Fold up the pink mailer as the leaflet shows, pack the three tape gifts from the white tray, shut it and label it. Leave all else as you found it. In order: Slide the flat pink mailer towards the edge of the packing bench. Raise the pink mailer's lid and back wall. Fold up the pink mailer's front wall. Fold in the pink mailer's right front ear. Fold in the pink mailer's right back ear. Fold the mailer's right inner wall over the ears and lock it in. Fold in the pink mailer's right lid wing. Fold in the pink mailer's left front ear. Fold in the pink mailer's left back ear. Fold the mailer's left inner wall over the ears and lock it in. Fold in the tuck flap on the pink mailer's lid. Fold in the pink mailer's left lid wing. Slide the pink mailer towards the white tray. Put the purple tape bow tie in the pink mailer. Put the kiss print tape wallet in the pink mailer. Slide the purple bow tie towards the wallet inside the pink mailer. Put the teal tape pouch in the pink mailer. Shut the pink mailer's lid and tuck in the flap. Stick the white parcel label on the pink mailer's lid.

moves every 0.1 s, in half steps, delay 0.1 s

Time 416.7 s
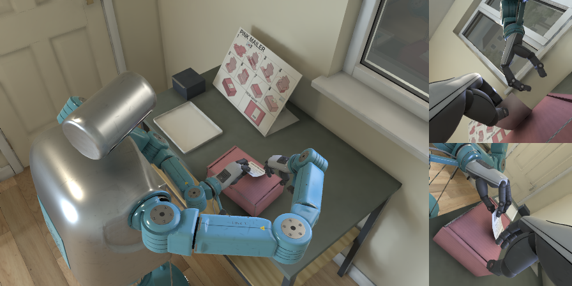C548 R550762446505599513430495571035t515522624i521571625m504572625e543707358 L526762451558557558454582465000t514459623i519449624m503449624e443756474

R444516557 L488536490
R450518554e498502543 L493530491e484514486
R458522545e498502537 L497520496e486512490
R467522533
R480516517
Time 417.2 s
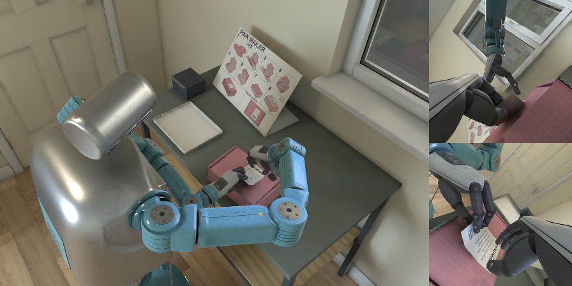C548 R537767460505599513429495570035t515522624i521572625m504572625e543708369 L524769450558557558454582465000t515459623i520449624m504449624e438761470

hold
hold
hold
hold
R500512500
R500524500
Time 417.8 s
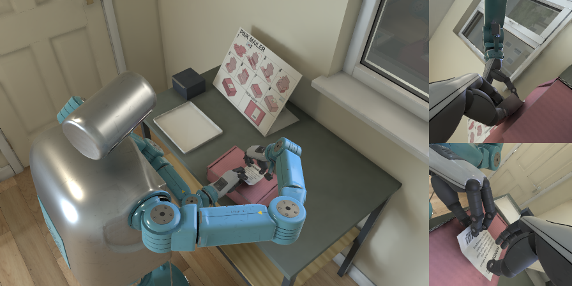C548 R536768461505599513429495570035t515522624i521572625m504572625e543709371 L524769449558557558454582465000t515459623i520449624m504449624e438761470

R500524500
R500516500
hold
R502512500 L500500500
hold
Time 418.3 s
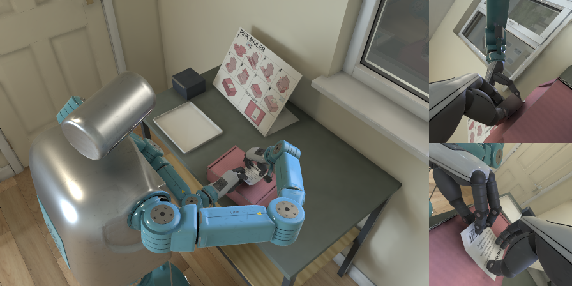C548 R536771461506599513429495570035t515522624i521572625m504572625e542711372 L524769449558557558454582465000t515459623i520449624m504449624e438761470

hold
Rt499500501 Lt501485494i500512494m501505497
Lt500495498i500504498m500502499
Lt500501500i499500500m500499500
Li499499500m500499500
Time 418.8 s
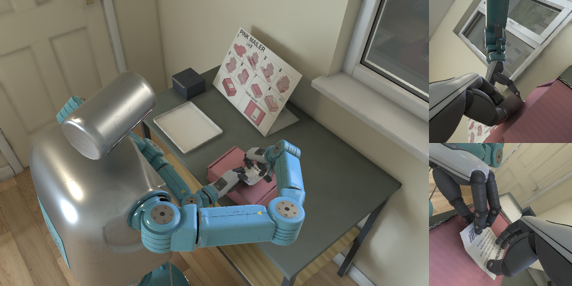C548 R536771461506599513429495570035t516522624i521572625m504572625e542711372 L524769449558557558454582465000t515459623i521449625m504449624e438761470

Lt500502500i499498500m500498500
R500514500 Lt500502500i500498500m500497500
Lt500507500i500493500m500493500
Lt500509501i501493500m500492500
Lt500510502i501493501m500494501
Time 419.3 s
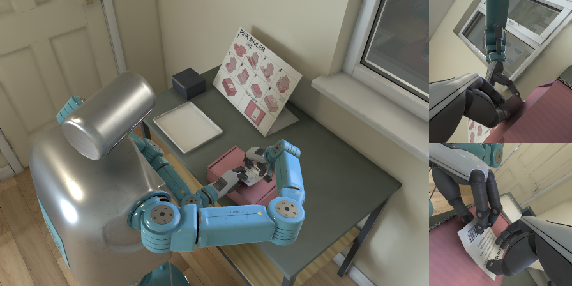C548 R536771461506599512429495570035t516522625i521572625m504572625e542711372 L524769449558557558454582465000t515462623i520446625m504446624e438761470

Rt498499500 Lt500508502m500496501
L500500500
L493500491
L483502482t500502500e486512486
L476500473e476518477
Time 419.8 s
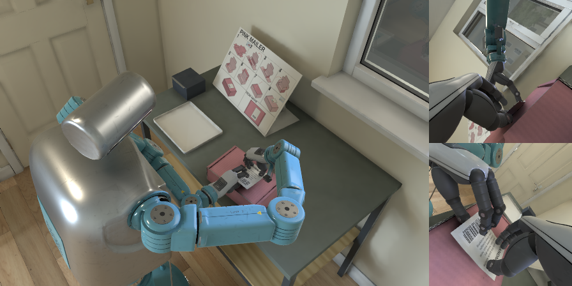C548 R536771461506599512429495570035t515522624i521572625m504572625e542711372 L524769449558557558454582465019t515472625i521439626m504438625e438761470

L473498470e478516477
Rt496497501 L473498470t499503500
Rt495496501 L473498472t498502500e483514480
Rt494494501 L481498479e485512484
Lt499498500
